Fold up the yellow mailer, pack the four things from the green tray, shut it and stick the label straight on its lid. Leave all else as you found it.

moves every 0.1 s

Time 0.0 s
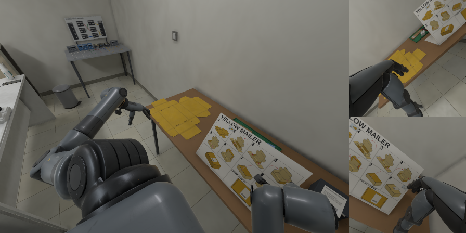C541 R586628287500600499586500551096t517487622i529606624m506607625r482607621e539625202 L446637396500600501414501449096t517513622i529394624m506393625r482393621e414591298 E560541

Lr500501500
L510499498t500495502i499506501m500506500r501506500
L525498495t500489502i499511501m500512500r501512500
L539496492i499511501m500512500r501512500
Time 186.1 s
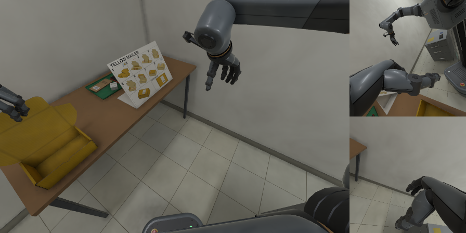C548 R539572357500600500579500561078t517500624i528594625m506594625r483594621e594512296 L380572312516599503404516476033t589483600i525437625m506429626r487449618e375527226 E493549

B511500501
B520500501
B529500500
B537500500
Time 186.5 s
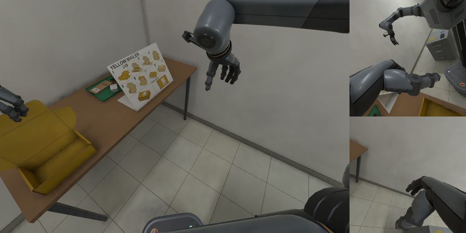C548 R538571357500600500579500561078t517500624i528594625m506594625r483594621e594512297 L380572312516599504404516476033t589483600i525437625m506429626r487449618e375527227 E493549

R500502503 B544500499
B551500500
B557500500
B562500500
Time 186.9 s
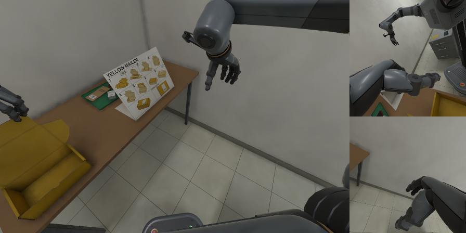C548 R538571358500600500579500561078t517500624i528594625m506594625r483594621e594512297 L380572312516599504404516476033t589483600i525437625m506429626r487449618e375527227 E493549

B565500500
B568500500
B570500500
B571500500
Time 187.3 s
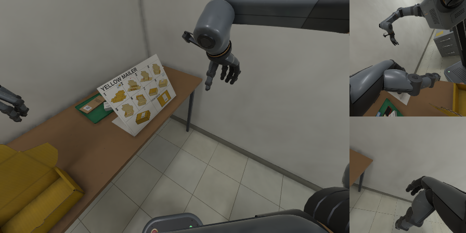C548 R538571357500600500579500561078t517500624i528594625m506594625r483594621e594512297 L380572312516599504404516476033t589483600i525437625m506429626r487449618e375527227 E493549

B570500500
B569500500
B567500500
B562500500
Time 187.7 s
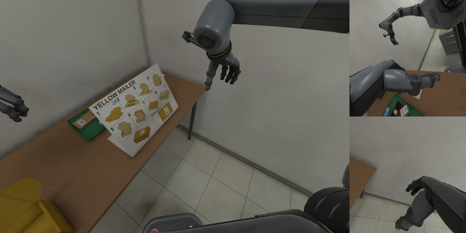C548 R538572357500600500579500561078t517500624i528594625m506594625r483594621e594512296 L380572312516599503404516476033t589483600i525437625m506429626r487449618e375527226 E493549

B557500500
B552500500
B546500500
B538500500
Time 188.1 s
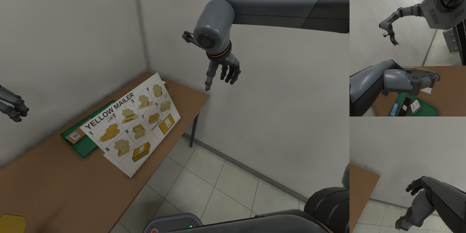C548 R538572357500600500579500561078t517500624i528594625m506594625r483594621e594512296 L380572312516599503404516476033t589483600i525437625m506429626r487449618e375527226 E493549

B529500500
B521500500
B513500500
hold
